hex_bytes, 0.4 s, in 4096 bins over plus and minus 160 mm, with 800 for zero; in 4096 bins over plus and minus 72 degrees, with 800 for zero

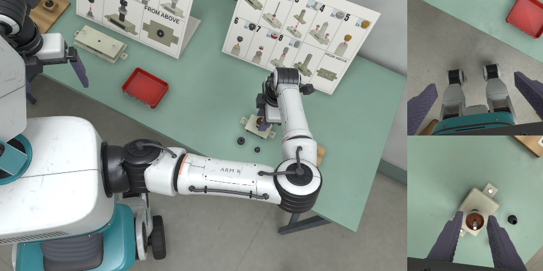R 247 981 418, 0 100 0, 0 0 -100, 40. L -319 759 409, 0 100 0, 99 0 14, 128. Base. Camera 1044, 6 94 35, 100 -6 0

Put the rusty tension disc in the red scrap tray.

7FE7FE7F38047FF436CD3800800800800800800000800800800
